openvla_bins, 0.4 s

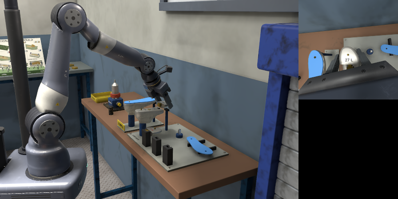R 68 19 1296, 40 71 58, 65 23 -72, 55. Base. Camera 1389, 0 -96 -29

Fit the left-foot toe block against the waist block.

126 134 129 129 129 129 104 128 128 128
